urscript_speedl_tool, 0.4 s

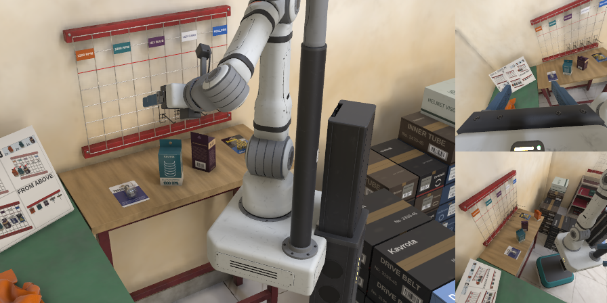R -139 483 1097, -59 42 69, 81 27 53, 84. Camera 1018, 0 48 87, 100 1 0

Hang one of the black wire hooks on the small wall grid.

speedl(in_tool([-0.020, 0.047, 0.255, -0.27, -0.34, -0.36]), a=5)
rq_move(189)
